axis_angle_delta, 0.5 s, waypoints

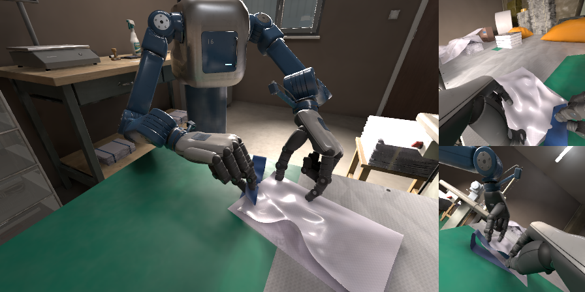R 829 -150 726, 42 44 -79, 56 56 61, 0, tips 21 63 177, 23 82 179, 9 64 89, -14 61 79, -31 60 72. L 861 -21 720, 11 -41 -90, -96 -26 0, 46, tips 24 -20 177, 22 -112 178, 9 -62 102, -14 -58 91, -31 -56 82. Camera 1182 -333 1062, -83 27 -49, 31 95 0

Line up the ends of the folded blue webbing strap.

right position: -0.5 -0.5 0.1; rotation: -0.03 -0.05 -1.00 4.9; gripper: 0.0; thumb: 0.2 2.1 -0.8; index: 0.4 -2.3 -0.8; middle: 0.0 -0.1 0.0; ring: -0.1 0.0 0.0; little: 0.1 0.0 0.0
left position: -0.1 0.0 -1.3; rotation: 0.79 0.30 0.53 0.6; gripper: 4.5; thumb: -0.3 -0.1 0.0; index: -0.1 0.0 0.0; middle: 0.0 0.0 0.0; ring: 0.0 0.0 0.2; little: 0.0 0.0 0.0
